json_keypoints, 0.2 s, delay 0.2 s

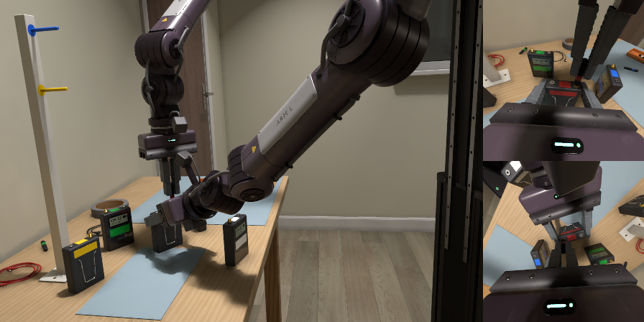R 487 -153 908, 1 0 -100, 88 47 1, 8. L 505 -141 854, 59 -70 -41, -76 -65 1, 65. Base. Camera 400 689 1145, -7 -97 -22, -99 9 -6
{"right": {"points": [486.0, -154.1, 1028.4, 474.7, -160.1, 908.2, 499.4, -146.9, 908.5]}, "left": {"points": [434.7, -57.4, 902.4, 472.8, -168.8, 854.1, 537.6, -114.0, 853.3]}, "base": [0.0, 0.0, 0.000]}

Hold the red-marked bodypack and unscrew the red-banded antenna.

{"right": {"points": [486.2, -152.8, 1034.0, 480.2, -160.3, 914.0, 493.5, -145.4, 914.0]}, "left": {"points": [435.1, -56.2, 901.2, 477.2, -164.2, 852.5, 534.7, -115.4, 852.4]}, "base": [0.0, 0.1, 0.000]}
